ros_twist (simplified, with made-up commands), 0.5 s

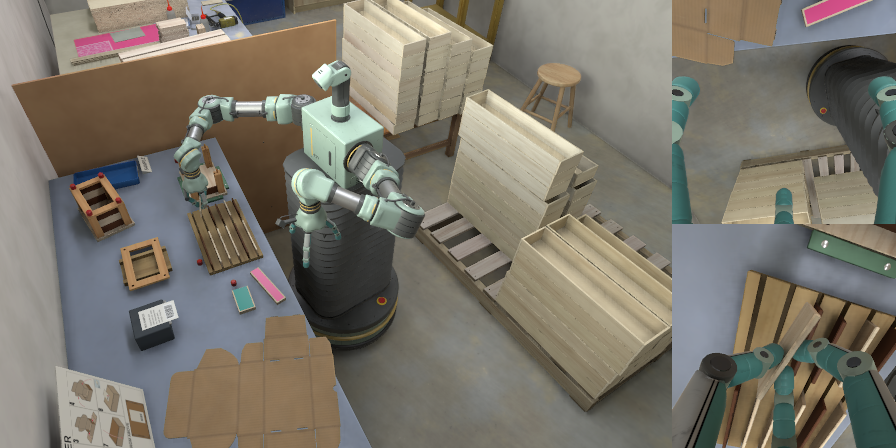R 519 -246 92, 0 0 -100, -92 39 0, 11, tips 0 -9 146, 13 8 147, -14 8 146. L 382 354 319, 0 0 -100, 24 -97 0, 142, tips 0 82 147, 71 -41 147, -71 -41 147. Base. Camera 911 1228 1444, -40 -57 -72, -82 58 0

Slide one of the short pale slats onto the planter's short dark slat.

right_twist: {linear: {x: -0.044, y: -0.070, z: 0.067}, angular: {x: 0.00, y: 0.00, z: -0.72}}
right_gripper: {position: 0.000}
right_thumb: {thumb_x: 0.000, thumb_y: 0.000, thumb_z: 0.000}
right_index: {index_x: 0.000, index_y: 0.000, index_z: 0.000}
right_middle: {middle_x: 0.000, middle_y: 0.000, middle_z: 0.000}
left_twist: {linear: {x: 0.000, y: 0.000, z: 0.000}, angular: {x: 0.00, y: 0.00, z: 0.00}}
left_gripper: {position: 0.142}
left_thumb: {thumb_x: 0.000, thumb_y: 0.000, thumb_z: 0.000}
left_index: {index_x: 0.000, index_y: 0.000, index_z: 0.000}
left_middle: {middle_x: 0.000, middle_y: 0.000, middle_z: 0.000}
cmd_vel: {linear: {x: 0.000, y: 0.000}, angular: {z: 0.000}}
